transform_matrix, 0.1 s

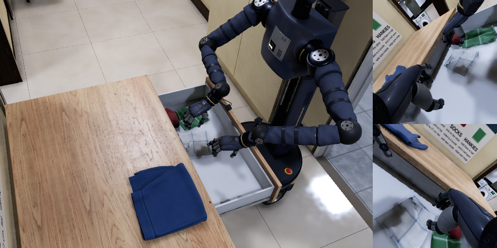R 526 52 754, 20 6 -98, 98 6 20, 40, tips 15 20 124, 21 74 125, 4 77 125, -13 78 122, -28 79 109. L 485 278 803, 7 -5 -100, -76 64 -9, 75, tips 15 -13 124, 24 -124 115, 4 -81 125, -13 -81 122, -27 -83 109. Base. Camera 1085 1075 2046, -30 -60 -74, -92 38 6
right matrix: -0.066 0.978 0.197 0.526 0.997 0.056 0.058 0.052 0.045 0.200 -0.979 0.754; gripper: 0.040; thumb: 0.015 0.020 0.124; index: 0.021 0.074 0.125; middle: 0.004 0.077 0.125; ring: -0.013 0.078 0.122; little: -0.028 0.079 0.109
left matrix: -0.645 -0.761 0.071 0.485 -0.764 0.643 -0.055 0.278 -0.004 -0.089 -0.996 0.803; gripper: 0.075; thumb: 0.015 -0.013 0.124; index: 0.024 -0.124 0.115; middle: 0.004 -0.081 0.125; ring: -0.013 -0.081 0.122; little: -0.027 -0.083 0.109
base: 0.000 0.000 0.000

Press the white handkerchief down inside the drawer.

right matrix: -0.081 0.986 0.144 0.526 0.995 0.072 0.066 0.082 0.055 0.148 -0.987 0.741; gripper: 0.046; thumb: 0.015 0.016 0.124; index: 0.021 0.077 0.126; middle: 0.004 0.076 0.125
left matrix: -0.645 -0.761 0.071 0.485 -0.764 0.643 -0.055 0.278 -0.004 -0.090 -0.996 0.803
